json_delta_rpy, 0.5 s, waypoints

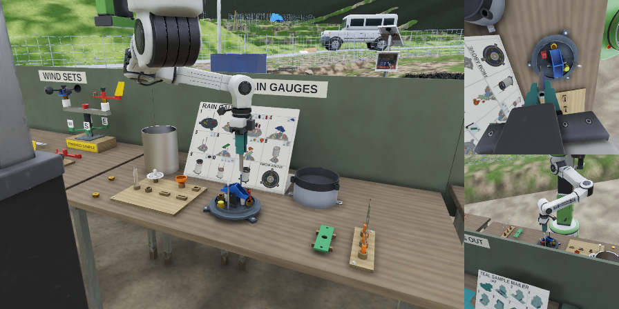R 754 -5 203, 0 0 -100, -100 6 0, 15. Base. Camera -235 -360 548, 88 35 -33, 37 -93 0

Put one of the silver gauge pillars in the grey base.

{"arm": {"position": {"x": 0.3, "y": 1.4, "z": -9.2}, "grip": 0.11}, "base": {"forward": -0.2, "left": 0.1, "turn_left": 0.0}}
